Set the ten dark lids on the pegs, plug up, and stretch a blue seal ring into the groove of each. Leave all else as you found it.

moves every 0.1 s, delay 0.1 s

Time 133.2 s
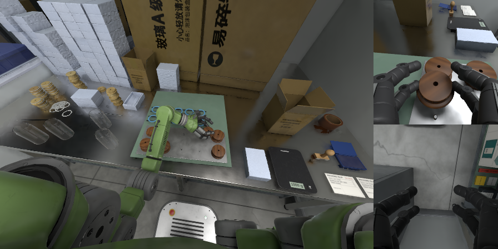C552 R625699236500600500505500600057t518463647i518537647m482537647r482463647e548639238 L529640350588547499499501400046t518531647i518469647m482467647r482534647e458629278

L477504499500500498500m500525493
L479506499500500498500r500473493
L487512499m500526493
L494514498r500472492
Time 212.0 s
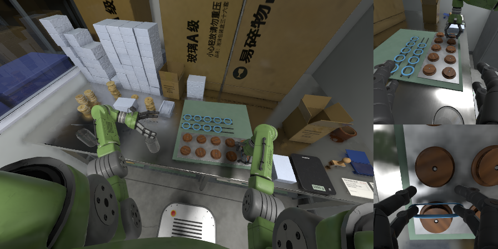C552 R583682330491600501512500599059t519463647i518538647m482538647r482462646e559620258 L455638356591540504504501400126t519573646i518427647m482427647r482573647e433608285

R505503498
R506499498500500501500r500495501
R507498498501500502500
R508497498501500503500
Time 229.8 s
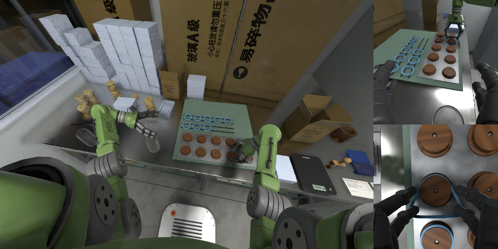C552 R575679331469595504512500599059t519463647i518538647m482537647r482463647e561614259 L455637356591540504504501400126t519573646i518427647m482427647r482573647e434607285

R504497498501500507500r500493500
R504497499501500507500
R506497499501500508500r500492500
R506498499501500510500
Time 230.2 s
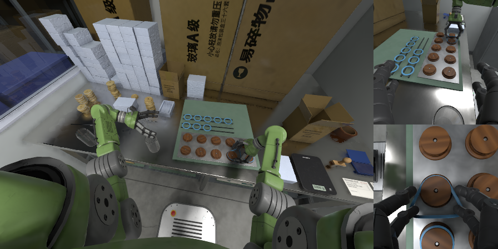C552 R575678331459591505512500599059t519463647i518538647m482537647r482463647e563613261 L455637356591540504504501400126t519573646i518427647m482427647r482573647e434607285

R508499498502500514500m500508499
R510499498502500516500
R509498498502500512500
hold
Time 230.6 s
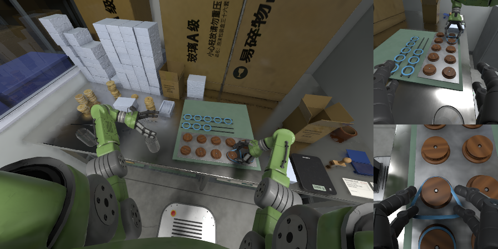C552 R576678331443582507512501599059t519463647i518538647m482538646r482462647e569612264 L455637356591540504504501400126t519573646i518427647m482427647r482573647e434607285

hold
Rm500498501r500502500
Rm500495501r500506500
Rm500494501
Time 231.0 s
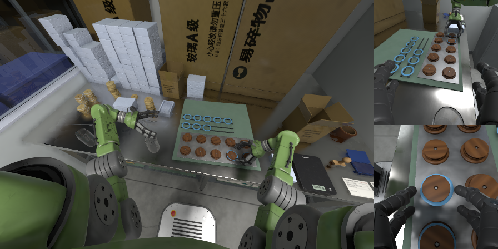C552 R577677331439579507512500599059t519463647i518538647m482544646r482456647e571612265 L455637356591541504504501400126t519573646i518427647m482427647r482573647e433607285

R499500500m500496500
R498499500
hold
hold
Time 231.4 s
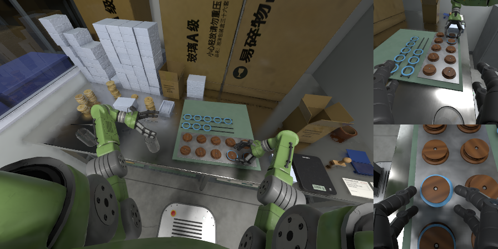C552 R577677331439579507512500599059t519463647i518538647m482539647r482461647e571612265 L455637356591540504504501400126t519573646i518427647m482427647r482573647e433607285

hold
hold
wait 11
R499500500
R493499501500501497500
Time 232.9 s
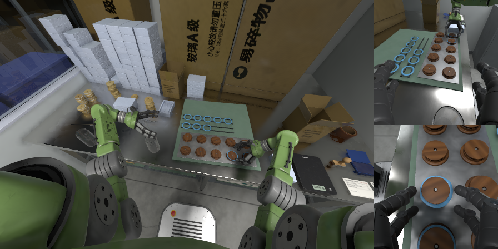C552 R577677331439579507512500599059t519463647i518538647m482538647r482461647e570612265 L455637356591540504504501400126t519573646i518427647m482427647r482573647e433607285

R487499502499501495500
R489506501
R495513500
R498512497
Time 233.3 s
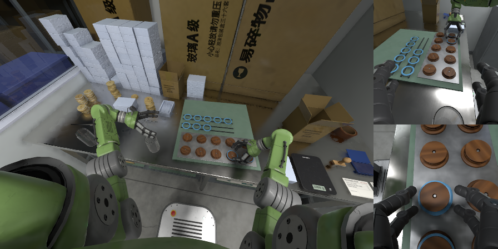C552 R573679332443582507513501599059t519463647i518538647m482538647r482461647e568612264 L455637356591540504504501400126t519573646i518427647m482427647r482573647e433607285

R497504494
R497498494
R497496495
R498495497
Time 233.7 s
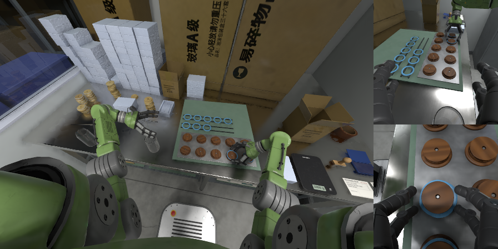C552 R572681330443582507513500599059t519463647i518538647m482540647r482461647e566614262 L455637356591541504504501400126t519573646i518427647m482427647r482573647e433607285

R499495498
R500495499m500496500
R500495499500500500500m500496500
R501493501m500496500
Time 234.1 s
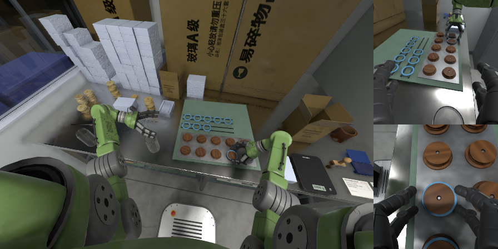C552 R572679330443582507513500599059t519463647i518538647m482539647r482461647e566613262 L455637356591540504504501400126t519573646i518427647m482427647r482573647e433607285

R505492502m500499500
R515495501
R522499499501500502500m500501500
R517500499
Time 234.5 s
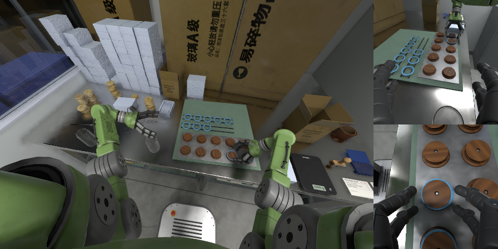C552 R576677331443582507513500599059t519463647i518538647m482537647r482461647e568612263 L455637356591540504504501400126t519573646i518427647m482427647r482573647e433607285

hold
hold
hold
hold
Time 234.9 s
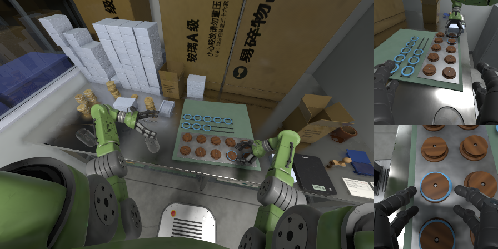C552 R579677330441581508513500599059t519463647i518538647m482538647r482461647e570611265 L455637356591541504504501400126t519573646i518427647m482427647r482573647e433607285

hold
hold
hold
hold
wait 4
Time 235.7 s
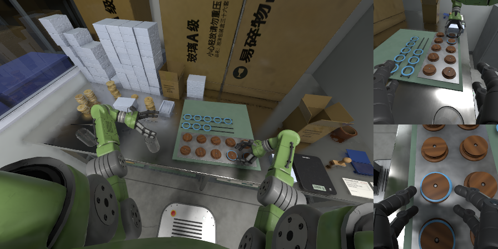C552 R579677330441581508513500599059t519463647i518538647m482538647r482461647e570611265 L455637356591540504504501400126t519573646i518427647m482427647r482573647e433607285

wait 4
R491500501500500499500t500498500i500502500m500502500r500499500
R483500502t500493500i500507500m500507500r500494500
R478500503i500506500m500506500
R478499503500500499500
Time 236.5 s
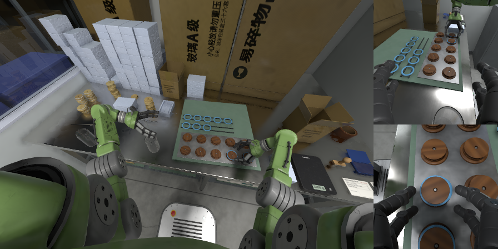C552 R575677331442581508513500599063t519460647i518540647m482540647r482460647e568612264 L455637356591541504504501400126t519573646i518427647m482427647r482573647e433607285

R479499503
R481501503
R488508501500500500500
R495514499
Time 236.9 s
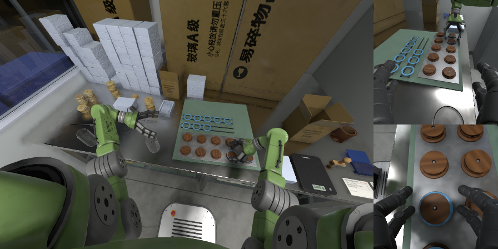C552 R567677333443582507513500599072t519456647i518544647m482544647r482456647e565612262 L455637356591540504504501400126t519573646i518427647m482427647r482573647e433607285

R500511496
R501504493
R500499492
R500496494
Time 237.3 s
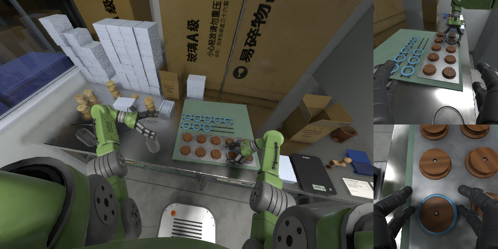C552 R565682331443582507513500599072t519456647i518544647m482544647r482456647e564614261 L455637356591540504504500400126t519573646i518427647m482427647r482573647e433607285

R500495497
R500494499
R500494499e500500500
R500494499e500502500
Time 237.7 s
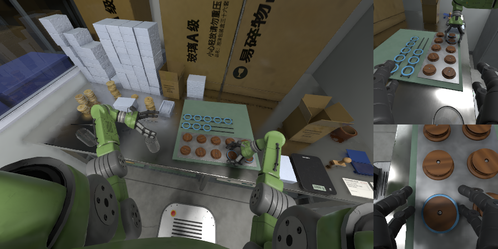C552 R565680330443582507513500599072t519456647i518544647m482546647r482456647e563613260 L455637356591540504504501400126t519573646i518427647m482427647r482573647e433607285

R500493501m500498500e501504502 Le500500501
R502493503e502502504 Le500498501
R509495502e505501506 Le500497501
R516498499
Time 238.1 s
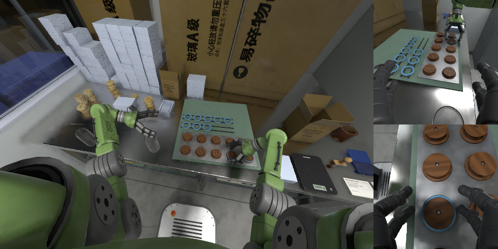C552 R566676331443582507513500599072t519456647i518544647m482544647r482456647e563613260 L455636356591540504504500400126t519573646i518427647m482427647r482573647e433606285

R521500498500500501500
R522500498
R521500497500499501500
R519500497
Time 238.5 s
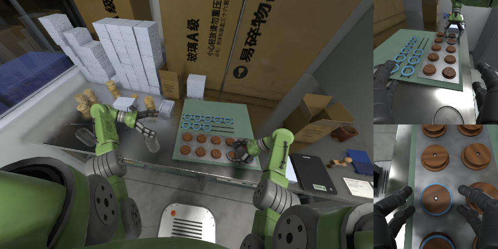C552 R573676331442581507513500599072t519456647i518544647m482544647r482456647e567613263 L455636356591540504504501400126t519573646i518427647m482427647r482573647e433605285

R512500498
hold
R500499499
hold
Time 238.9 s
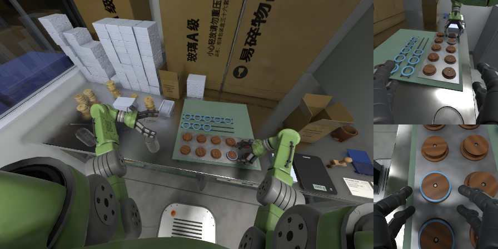C552 R579676331442581507512500599072t519456647i518544647m482544647r482456647e570612265 L455636356591541504504501400126t519573646i518427647m482427647r482573647e433606285

hold
hold
R501500499
hold
hold
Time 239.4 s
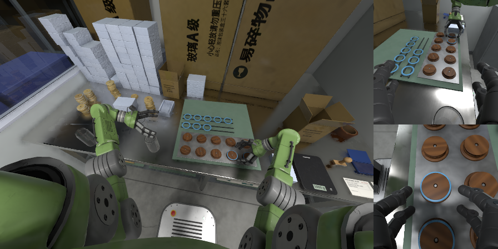C552 R579676331442581507512500599072t519456647i518544647m482544647r482456647e570612265 L455636356591540504504501400126t519573646i518427647m482427647r482573647e433606285

hold
R496490504499504498500t500505500i500495500m500495500r500505500
R491482511498509495500t500511500i500489500m500489500r500511500
R483484521496516491500t500512500i500488500m500488500r500512500
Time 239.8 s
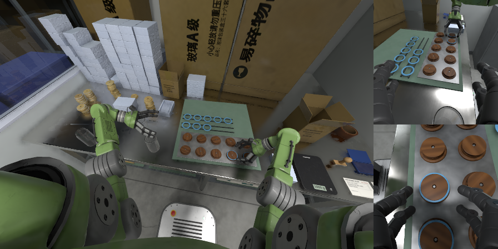C552 R578674332444582508516501599068t519458647i518542647m482542647r482458647e569612264 L455636356591541504504501400126t519573646i518427647m482427647r482573647e433606285

R477493528493521488500t500512500i500488500m500488500r500512500
R474498532492523487500t500512500i500488500m500488500r500512500
R475498533493524487500t500512500i500488500m500487500r500512500
R475498533494524487500t500513500i500487500m500487500r500513500
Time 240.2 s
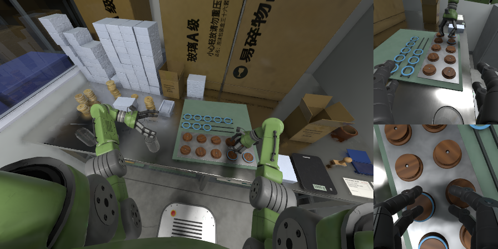C552 R569672344462592513544506589037t519474647i518527647m482527647r482472647e563610265 L455636356591540504504501400126t519573646i518427647m482427647r482573647e433606285

R475498533494525488500t500511500i500488500m500488500r500513500
R475499532496525490500t500509497i500487496m500487496r500513496
R475499533499525492500t500502500i500498500m500498500r500502500
R475500532502526495500t500503499i500495498m500495498r500505498
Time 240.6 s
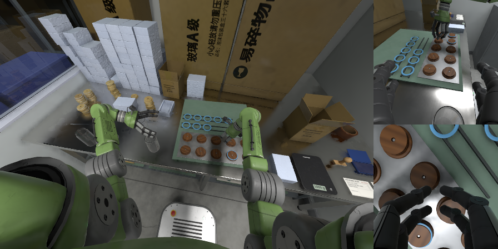C552 R559671358483597516573502568009t519487645i518512645m482512645r482487645e557608271 L455636356591541504504501400126t519573646i518427647m482427647r482573647e433606285

R475499532505526498500t500513495i500482492m500482492r500518492
R476500532508526500500t500500501i500500501m500500501r500500501
R476501532511527502500t500503499i500495499m500495499r500505499
R477502531513527503500t500495502i500507503m500507503r500494503
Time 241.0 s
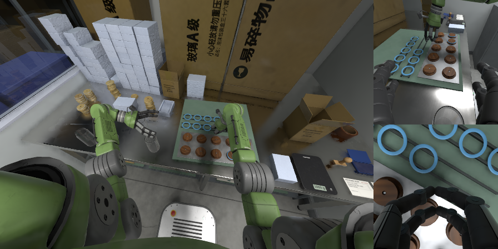C552 R549672372493596527593496536000t519491645i518507644m482507644r482492644e552608278 L455636356591540504504501400126t519573646i518427647m482427647r482573647e433606285

R477501531514527504500i500505502
R477501531514527504500
R478501529513526504500r500497501
R486501518509516502500
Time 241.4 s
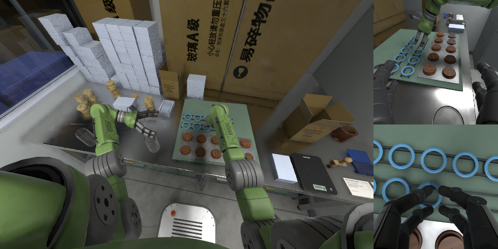C552 R539672386503589545600498498008t519488646i518512646m482512646r482488646e546609281 L455636356591540504504501400126t519573646i518427647m482427647r482573647e433605285

R495500507
hold
hold
hold
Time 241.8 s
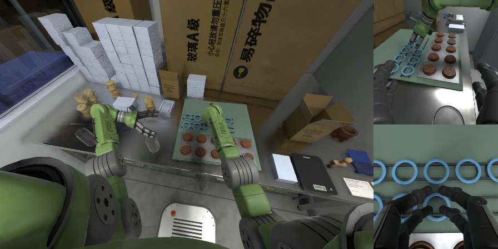C552 R537672390507587549599499488009t519488646i518512646m482513646r482487646e544610283 L455636356591540504504501400126t519573646i518427647m482427647r482573647e433605285

hold
R502500499500501500500
hold
R502499498
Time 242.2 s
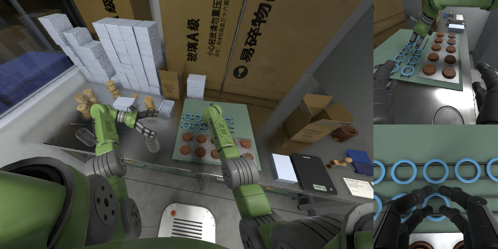C552 R537672390507587549599499487009t519488646i518512646m482513646r482487646e544610283 L455636356591540504504501400126t519573646i518427647m482427647r482573647e433605285

hold
hold
hold
R500512500
R500524501501500501500
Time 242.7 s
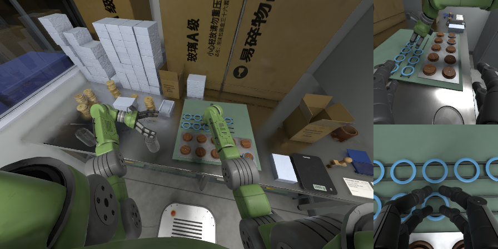C552 R537672390507587549599499487009t519488646i518512646m482513646r482487646e544610282 L455636356591540504504501400126t519573646i518427647m482427647r482573647e433605285

R500527500
R501520499
R501511499
hold
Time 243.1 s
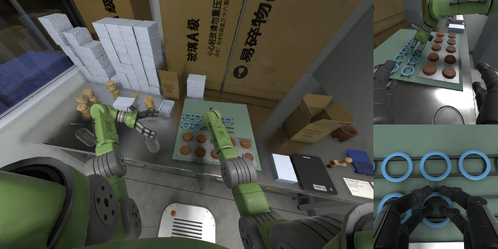C552 R537682390506587550599500487009t519488646i518512646m482513646r482487646e544613283 L455636356591540504504500400126t519573646i518427647m482427647r482573647e433605285

hold
hold
Rt500496500i500504500m500504500r500496500
Rt500494500i500506500m500507500r500493500
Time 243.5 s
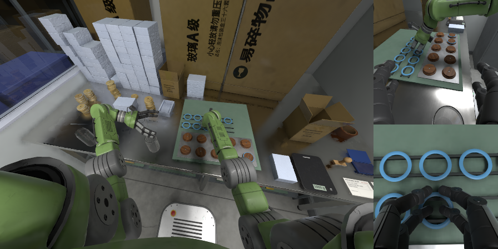C552 R537682391506586550599500487009t519488646i518512646m482513646r482487646e544614284 L455636356591540504504501400126t519573646i518427647m482427647r482573647e433606285

Rm500508501r500492501
Rr500492501
Rt500497500i500504500m500509501r500491501
Rt500495500i500505500m500511501r500489501
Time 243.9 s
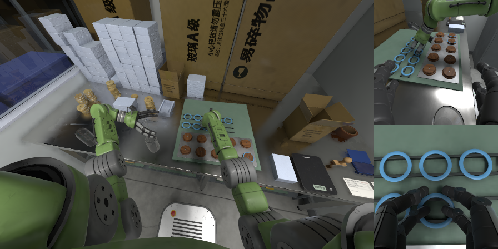C552 R537682391506586550599500487020t519482646i518518646m482517646r482482646e544614284 L455636356591540504504501400126t519573646i518427647m482427647r482573647e433605285

Rm500511501r500490501
Rm500509501r500492501
Rt500497500i500504500m500509501r500491501
Rm500508501
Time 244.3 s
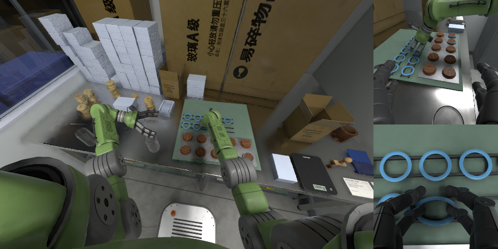C552 R537682391506586550599500487029t519477646i518522646m482525646r482474646e544614284 L455636356591540504504501400126t519573646i518427647m482427647r482573647e433606285

Rt500496500i500504500m500509501r500492501
Ri500503500r500493501
Rt500496500i500504500m500509501r500492500
hold
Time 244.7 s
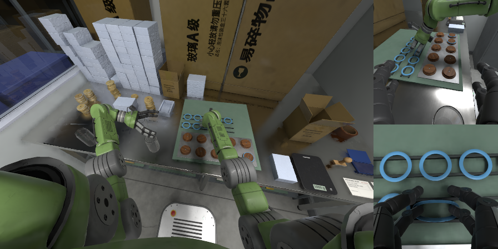C552 R537682391506586550599500487038t519473646i518527647m482530646r482470646e544614284 L455636356591540504504501400126t519573646i518427647m482427647r482573647e433606285

R501501498t500496500i500504500m500509501r500491500
Rt500496500i500504500m500510501r500492501
Rt500496500i500504500m500511501r500493501
R501498498i500503500m500512501r500493501
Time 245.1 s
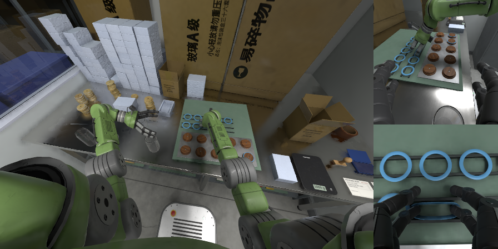C552 R537682391506586550599500487047t519468646i518531647m482532646r482465646e544614284 L455636356591540504504501400126t519573646i518427647m482427647r482573647e433606285

R501494498t500497500i500504500m500512500r500492500
R501489499t500497500m500511500r500492500
R501484497500498500500t500496500i500504500m500510500r500491500
R500480488499490500500i500504500m500510500r500490500
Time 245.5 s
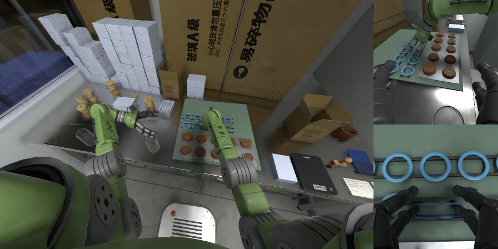C552 R537680390506586550599500487054t519465646i518535647m482539647r482463647e544613283 L455636356591540504504500400126t519573646i518427647m482427647r482573647e433605285

R500479476498481500500t500498500i500503500
R501485465497471499500
R501494457496463498500m500507500
R500500454494460497500
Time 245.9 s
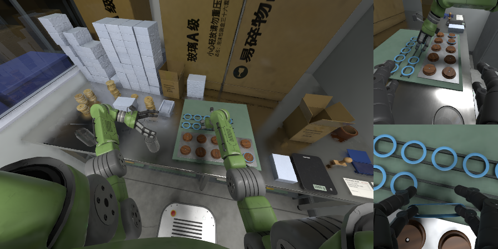C552 R537673380492588547598499519059t519463646i518538647m482540647r482461646e547612275 L455636356591540504504500400126t519573646i518427647m482427647r482573647e433605285

R499501454493460496500m500506500
R499502454492460494500
R498503454491460491500m500505500
R498503453491461489500r500493500
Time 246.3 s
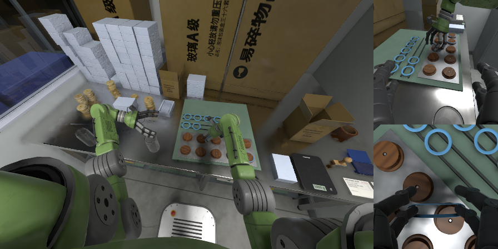C552 R536673360477593529572496569060t519462646i518538647m482540647r482461646e550613265 L455636356591540504504500400126t519573646i518427647m482427647r482573647e433605285

R497503453491462487500m500505500
R497504453490463486500m500505500
R498504457491465486500m500504500
R499502472494477491500r500494500
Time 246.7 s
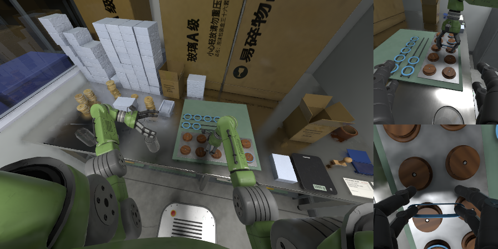C552 R535675341486599507527497596060t519462646i518538647m482539646r482461646e549611260 L455636356591540504504501400126t519573646i518427647m482427647r482573647e433605285

R500501488
R500500497498498499500r500494501
Rr500495501
Rm500505501
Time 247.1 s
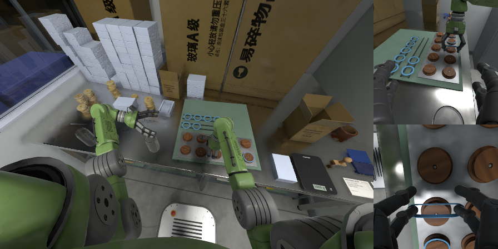C552 R535676336491600501512500599060t519462646i518538647m482538646r482461647e548611258 L455636356591540504504501400126t519573646i518427647m482427647r482573647e433606285

R501500499
Rm500505501
hold
R500501499
R499508499r500495500e500508500 Le500499501
R498513499
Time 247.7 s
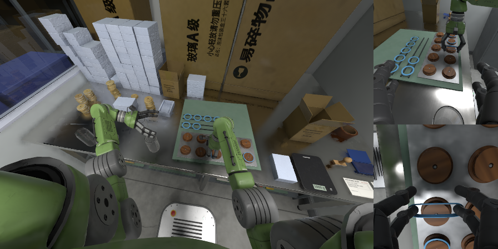C552 R535676336491600501512500599060t519462646i518538647m482538647r482462647e548611259 L455636356591540504504501400126t519573646i518427647m482427647r482573647e433606285

R499515499
R501512500501501500500
R504507499m500506500
R506501498
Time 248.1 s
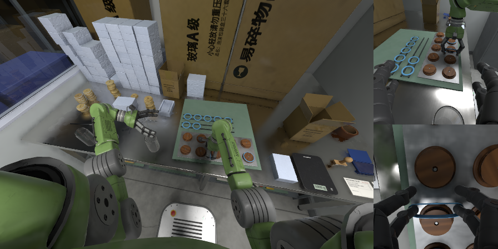C552 R534681336491600501513500599060t519462646i518538647m482538647r482462647e548613259 L455635356591540504504501400126t519573646i518427647m482427647r482573647e433604285

R507498498500500501500
R508498498500500502500
R509497498501500503500m500506499
R510497498r500495500
